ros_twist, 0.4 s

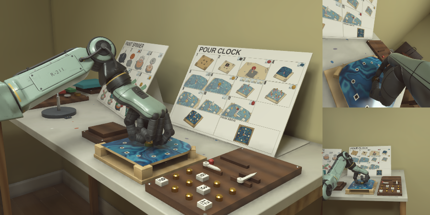R 614 108 858, 1 1 -100, 76 -65 0, 8, tips 22 37 128, 24 74 131, 8 53 76, -13 51 68. Camera 396 -686 1164, 29 93 -24, 95 -30 0

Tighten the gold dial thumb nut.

twist: {linear: {x: -0.005, y: 0.004, z: 0.002}, angular: {x: 0.00, y: 0.00, z: -1.54}}
gripper: {position: 0.000}
thumb: {thumb_x: 0.000, thumb_y: 0.000, thumb_z: 0.000}
index: {index_x: 0.000, index_y: 0.000, index_z: 0.000}
middle: {middle_x: 0.000, middle_y: 0.000, middle_z: 0.000}
ring: {ring_x: 0.000, ring_y: 0.000, ring_z: 0.000}
